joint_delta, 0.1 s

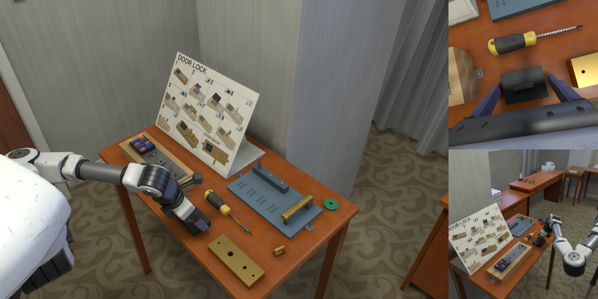R joints -64 81 97 142 121 80 -57, 614 -75 33, 37 -15 -92, -38 -93 0, 98. Torso joints 628. Base. Camera 79 -504 865, 65 38 -65, 48 -88 -4

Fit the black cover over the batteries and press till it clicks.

R498494517498518493500500 B500500500
